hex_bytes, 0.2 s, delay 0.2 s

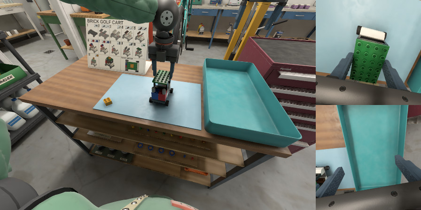R 376 119 555, 0 100 0, 99 0 -11, 110. L 21 279 457, 0 100 0, 96 0 -29, 63. Camera 416, 0 72 69, 100 0 0

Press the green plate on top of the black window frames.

8007FE8008008007FF0008018008078008007FF84B
